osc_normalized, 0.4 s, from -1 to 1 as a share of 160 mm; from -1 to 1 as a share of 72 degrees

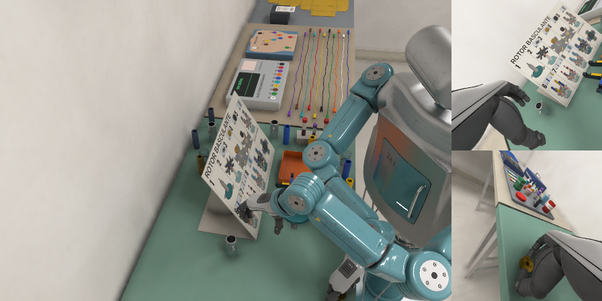R 419 180 -3, 0 0 -100, 97 22 0, 14, tips 17 26 107, 17 66 108, 6 45 64. L 583 20 212, 0 0 -100, -62 78 0, 68, tips 15 -5 125, 23 -88 125, 6 -88 125. Base. Camera 825 559 1020, -21 -70 -68, -94 33 -6

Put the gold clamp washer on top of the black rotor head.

[-0.066, -0.132, 0.164, 0.001, 0.000, 0.078, 0.77, 0.000, 0.000, 0.000, 0.004, -0.007, -0.005, 0.000, 0.000, 0.000, 0.000, 0.000, 0.000, 0.000, 0.000, 0.000, -0.43, 0.000, 0.000, 0.000, 0.000, 0.000, 0.000, 0.000, 0.000, 0.000, 0.000, 0.000, 0.000]
